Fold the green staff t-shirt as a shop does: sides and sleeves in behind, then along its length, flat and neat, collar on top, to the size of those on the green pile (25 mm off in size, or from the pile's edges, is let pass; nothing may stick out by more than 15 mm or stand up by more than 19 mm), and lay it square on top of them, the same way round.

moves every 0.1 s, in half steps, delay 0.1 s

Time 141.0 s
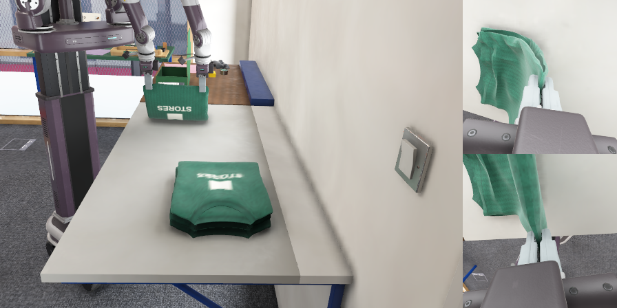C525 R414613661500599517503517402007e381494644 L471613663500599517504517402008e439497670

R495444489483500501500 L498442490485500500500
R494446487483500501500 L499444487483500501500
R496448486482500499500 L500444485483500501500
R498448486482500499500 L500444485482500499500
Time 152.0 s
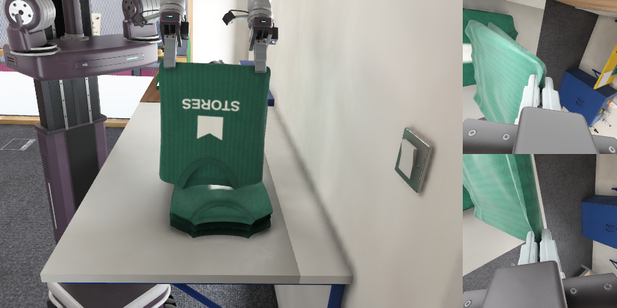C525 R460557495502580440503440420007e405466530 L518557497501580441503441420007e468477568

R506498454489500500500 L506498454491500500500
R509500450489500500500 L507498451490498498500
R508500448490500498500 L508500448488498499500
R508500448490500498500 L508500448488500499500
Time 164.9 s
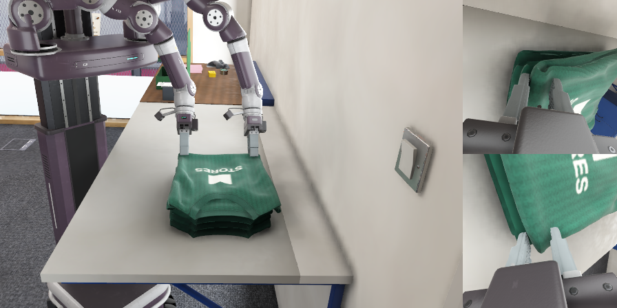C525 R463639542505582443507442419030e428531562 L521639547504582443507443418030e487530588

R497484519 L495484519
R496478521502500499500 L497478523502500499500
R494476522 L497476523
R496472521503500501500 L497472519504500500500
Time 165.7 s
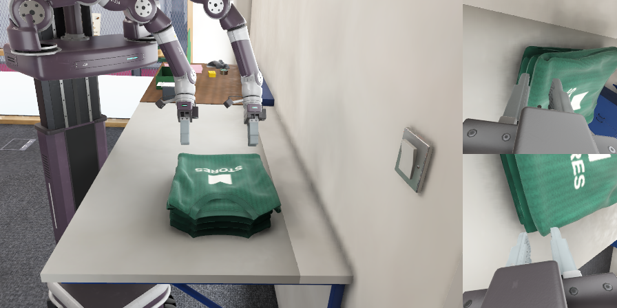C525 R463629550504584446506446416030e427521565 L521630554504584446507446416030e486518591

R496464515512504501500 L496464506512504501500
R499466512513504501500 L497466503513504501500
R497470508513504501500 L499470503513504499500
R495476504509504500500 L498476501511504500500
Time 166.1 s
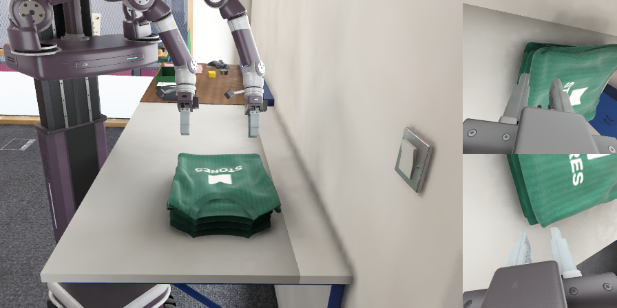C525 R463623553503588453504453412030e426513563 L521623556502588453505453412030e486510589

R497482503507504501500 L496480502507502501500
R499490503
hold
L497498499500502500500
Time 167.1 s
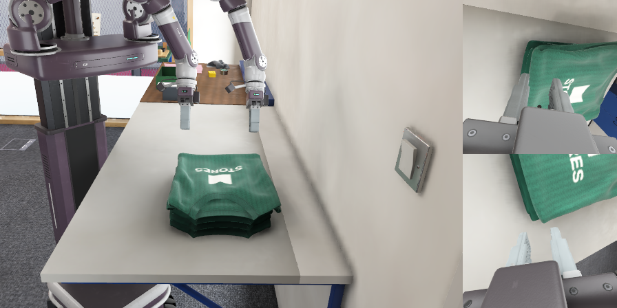C525 R463620554501590457503457410030e426510562 L521620556501590457503457410030e486508588

R497498497
hold
R497498499
hold
B503497500
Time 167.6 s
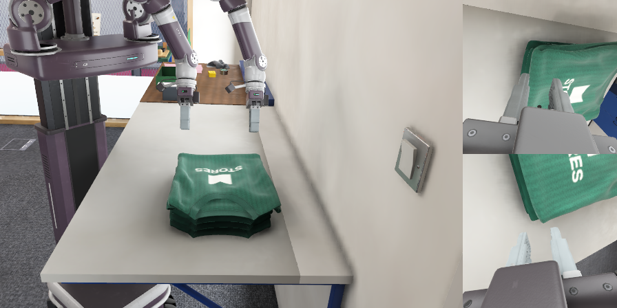C525 R463620554501590457503457410030e426510562 L521620556501590457503457410030e486508588

B510489500
B519477500
B528467500
B535459499
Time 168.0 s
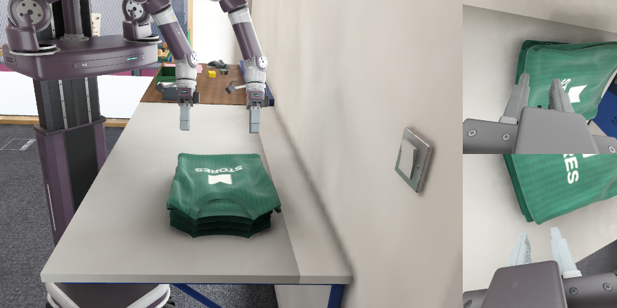C525 R463620547502590456503456410030e426510551 L521620549501590456503456410030e486507577

L499500492 B539455499
B538456499
B534461500
B527469500
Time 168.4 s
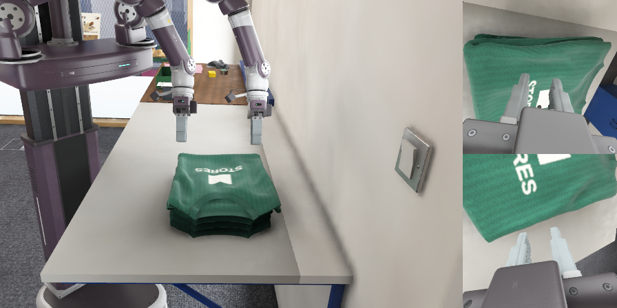C525 R463620520501590457503457410030e426510527 L521620522501591457503457410030e486508553

B517480500
B507492500
hold
hold
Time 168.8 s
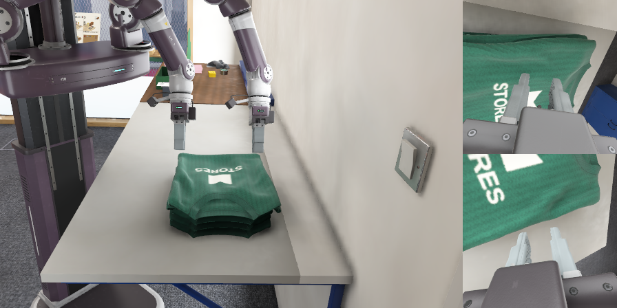C525 R463620511502590457503457410030e426510521 L521620513501590457503457410030e486507547

hold
hold
hold
hold
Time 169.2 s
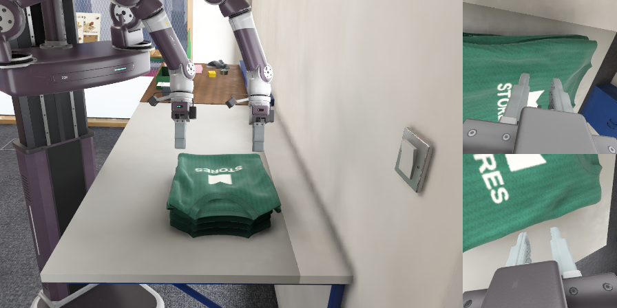C525 R463620512501590457503457410030e426510520 L521620514501590457503457410030e486508547

hold
hold
hold
R497498497500500500530 L499498498500500500540
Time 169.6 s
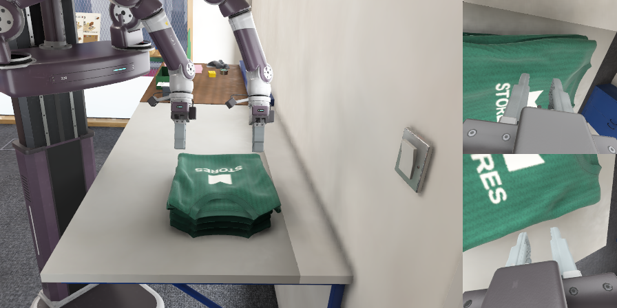C525 R463620512501590457503457410030e426510520 L521620514501590457503457410030e486508547

R496502486504500500500 L504500489504500498500
R498504477509500500500 L509504481509500496500
R499506463515500500500 L517508469515498494500
R499508452517500499500 L524508461518498492500
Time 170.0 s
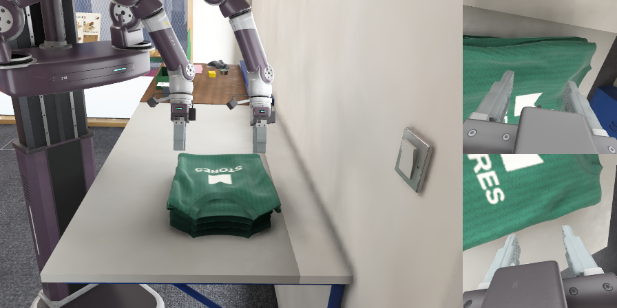C525 R463620509501592461503461408060e427509516 L523621512502592461503461408070e487508542

R498512446520500500500 L528508455520498491500
R500510445522500499500 L530510454522498490500
R500510445522500499500 L530510454522496490500
R498510446520500500500 L530508454520498491500
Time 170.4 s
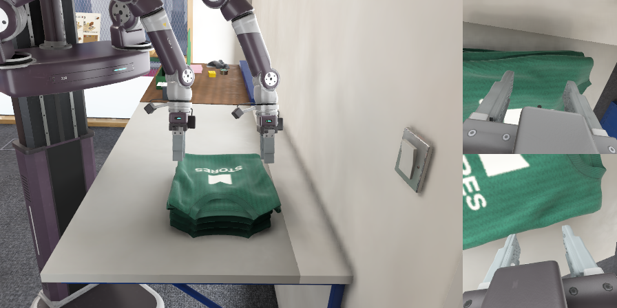C525 R464623498501597475503475403060e430506503 L530623503508597475502475403070e489511531

R498510446520500500500 L531508456519498489500
R498510446520500500500 L529508457521498489500
R498510446520500500500 L528508455522498490500
R497508449520500500500 L527508457520496491500
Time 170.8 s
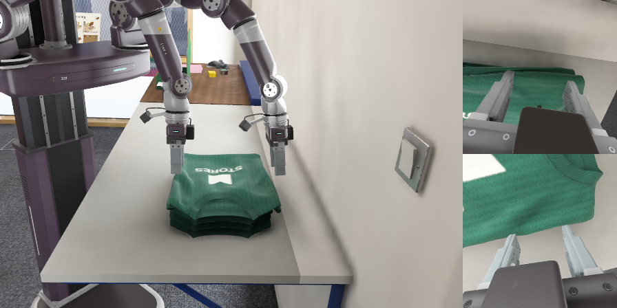C525 R464626487501599490503490401060e432506490 L537626493515598490502490401070e488518521

R498506460516500502500 L522506466516498491500
R499504472511498500500 L516502478510498493500
R498502486506498499500 L507500490505498496500
L499498498
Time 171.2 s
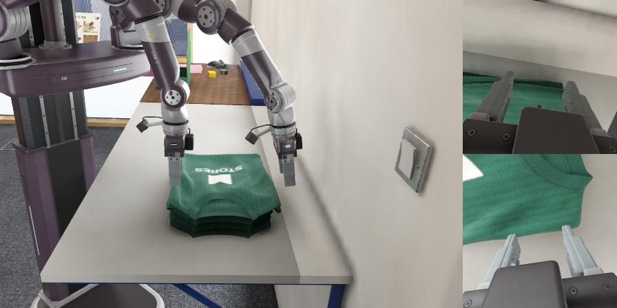C525 R464627479500600500503500400060e433507482 L542627487519598501504500400070e487525516

hold
hold
R497508499 L497498499
R497522499
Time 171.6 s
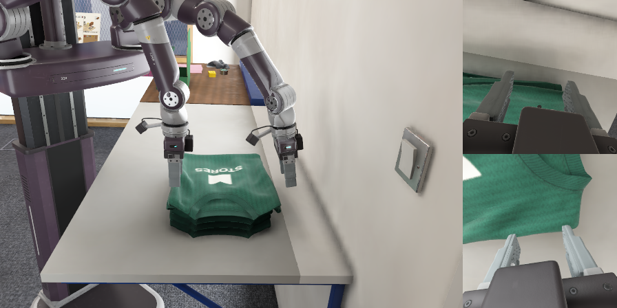C525 R464627479500600501503501400060e433508482 L542627487519598501504500400070e487525516

R497532499
R498536501
R498536501
R498536501
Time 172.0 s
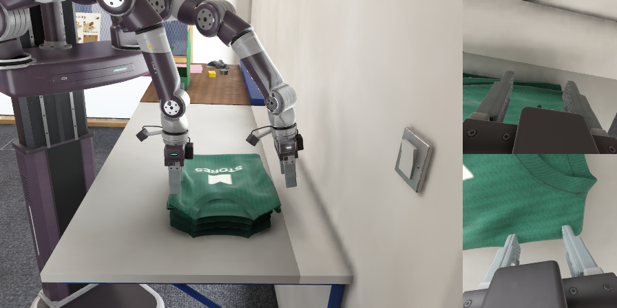C525 R464635479500600501503501400060e435514482 L542627486519598501504500400070e487525516

R497532499
R497526499
R496516500
hold
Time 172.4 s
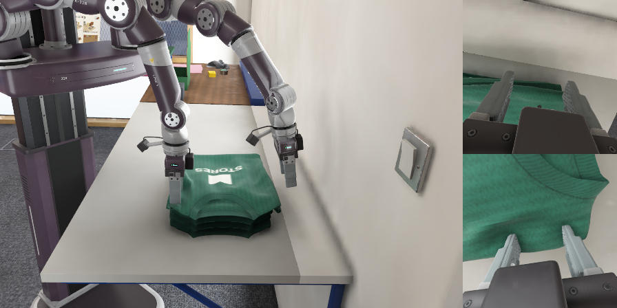C525 R464641479500600501503501400060e436520482 L542627487519598501504500400070e487525516

hold
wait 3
R498502501
hold
R496502500
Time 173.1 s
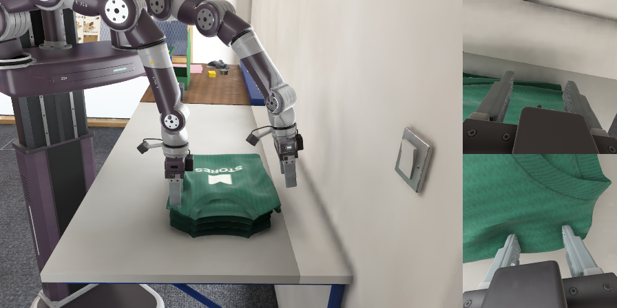C525 R464641479500600501503501400060e436520482 L542627487519598501504500400070e487525516

hold
hold
hold
hold
R496502500
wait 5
R496488500
R496474500
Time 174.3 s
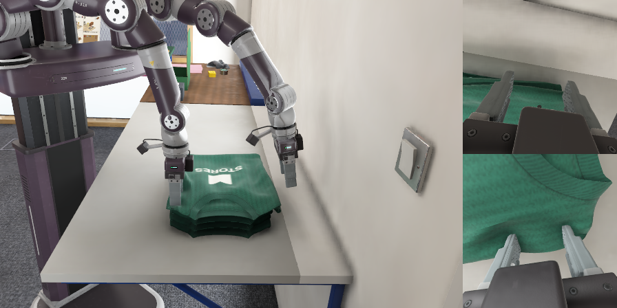C525 R464641479500600500503500400060e435519482 L542627487519598501504500400070e487525516

R498462501
R498456501
R498456501
R497462499
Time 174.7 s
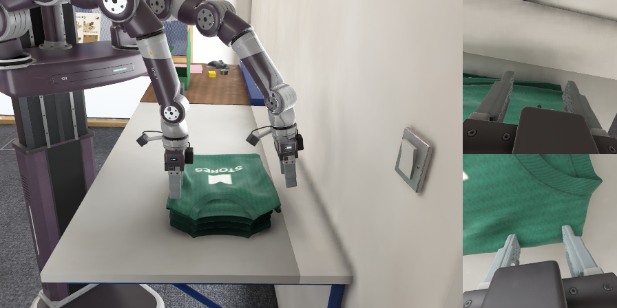C525 R464634479500600501503501400060e434512482 L542627487519598501504500400070e487525516

R497478499
hold
hold
R498498501
hold
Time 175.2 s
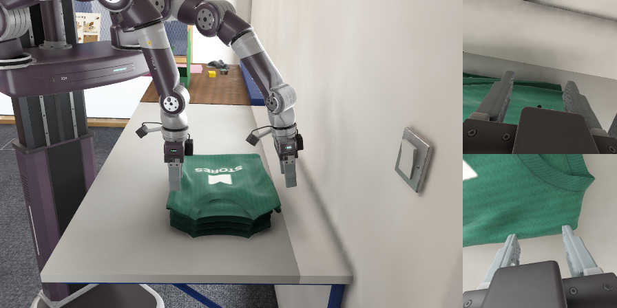C525 R464630479500600501503501400060e434509482 L542627487519598501504500400070e487525516

hold
L496510500
R497498499 L496522500
L496534502
L498540501
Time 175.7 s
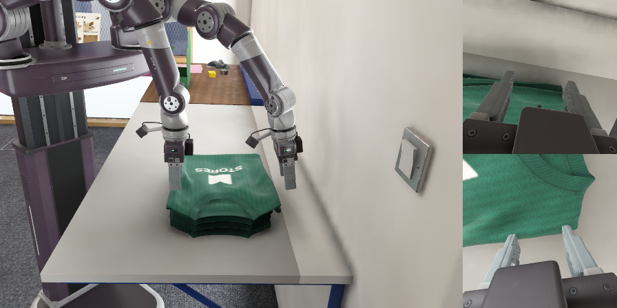C525 R464630479500600501503501400060e434509482 L541631486519598501504500400070e487530516

L498544501
L497540499
L496536500
L496528500
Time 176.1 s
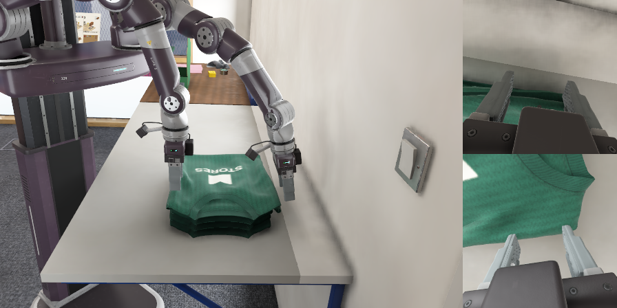C525 R464630479500600501503501400060e434509482 L542640487519598501504500400070e486540516

L494516501
L491504500
L485498500
L485496500
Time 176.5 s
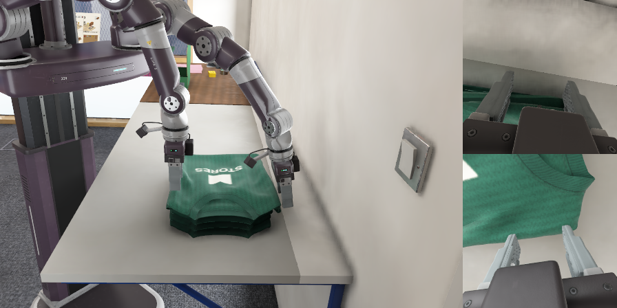C525 R464630479500600501503501400060e434509482 L541644487519598501504500400070e486541516

L483498501
L482498499
L480498500
L480498500
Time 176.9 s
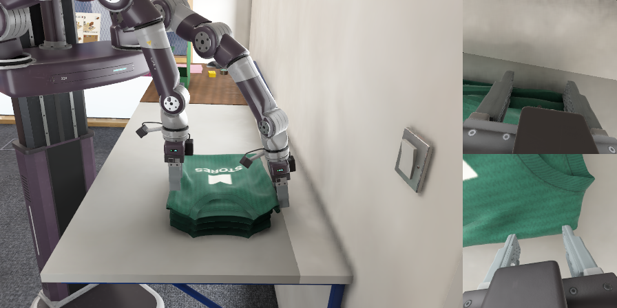C525 R464630479500600501503501400060e434509482 L537644486520598501504500400070e485538515

L482498499
L483498501
L485498500
L486498502
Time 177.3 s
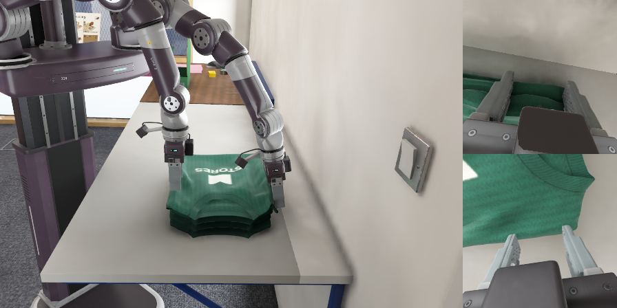C525 R464630479500600501503501400060e434509482 L535644486520598501504500400070e484536514

hold
hold
L496498500
hold
R496498500
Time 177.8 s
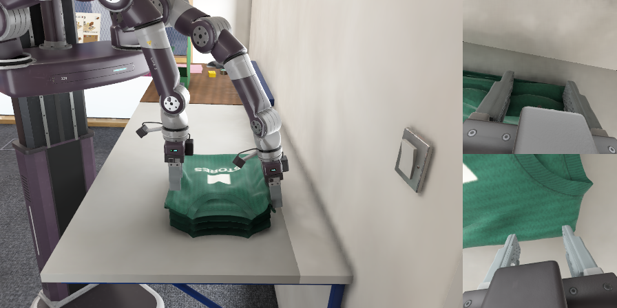C525 R464630479500600501503501400060e434509482 L534644486520598501504500400070e484536514

R485500500
R471500499
R460504498
R455508498
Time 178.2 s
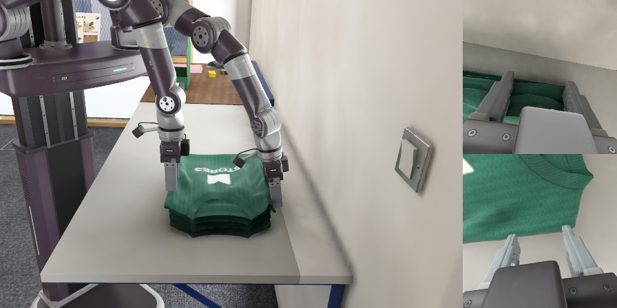C525 R460631479500600501503501400060e433508481 L534644486520598501504500400070e484536514

R458512499
R465514500
R476518500
R482526499
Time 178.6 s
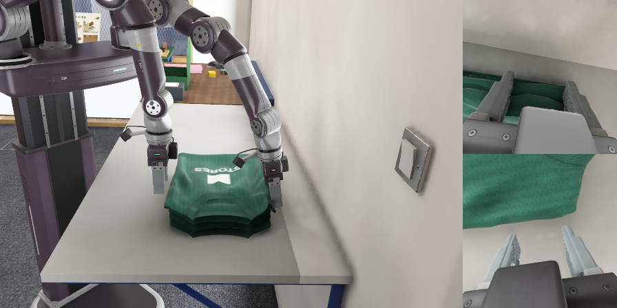C525 R453634478500600501503501400060e432509481 L534644486520598501504500400070e484536514

R487534499
R489538500
R494536501
R496528500
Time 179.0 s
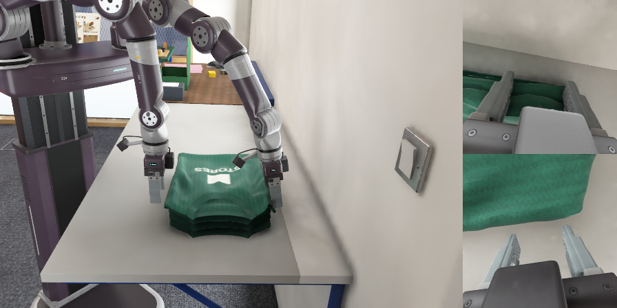C525 R451642478500600501503501400060e433516480 L534644486520598501504500400070e484536514

R500516500
R504504500
R509498500
R512498501
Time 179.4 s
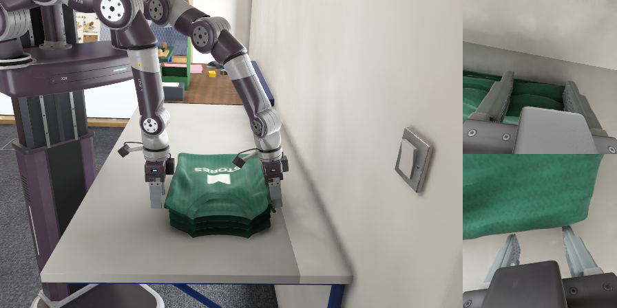C525 R452644478500600501503501400060e434519481 L534644486520598501504500400070e484536514

R513500501
R512500501
R512500501
R511500500
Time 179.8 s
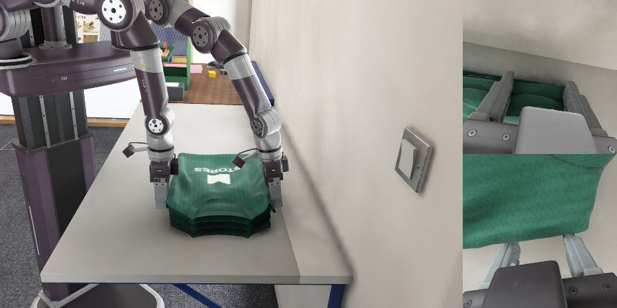C525 R455644479500600501503501400060e434520481 L534644486520598501504500400070e484536514

R511500500
R509498500
hold
R504502500
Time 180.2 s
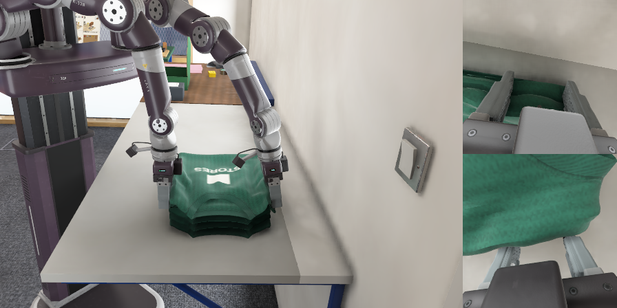C525 R457644479500600500503500400060e435520481 L533644486520598501504500400070e484536514

hold
hold
hold
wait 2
R496492500
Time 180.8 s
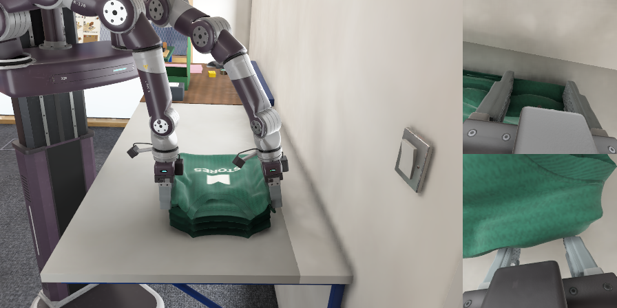C525 R458645479500600500503500400060e435521481 L534644486519598501504500400070e484536514

R493486499
R491478500
R491472500
R494468501
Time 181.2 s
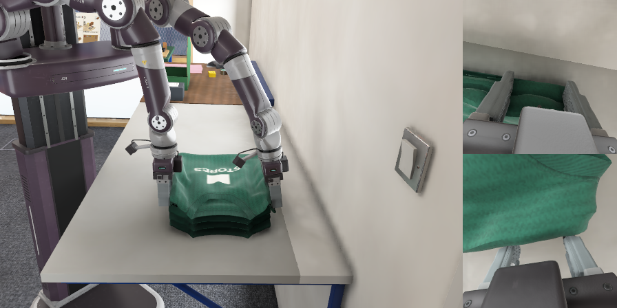C525 R456641479500600501503501400060e434517481 L534644486519598501504500400070e484536514

R497466499
R500466500
R503468501
R512468501
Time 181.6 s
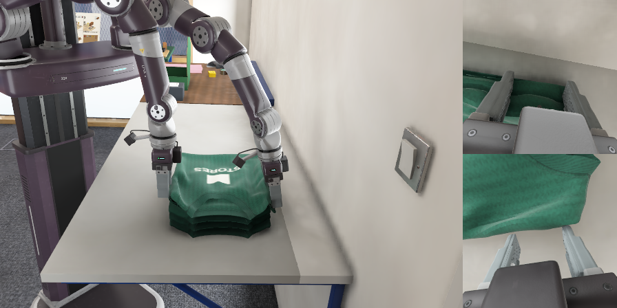C525 R457634479500600501503501400060e433510481 L534644486519598501504500400070e484536514

R520470500
R522482499
R520496500
R516510502
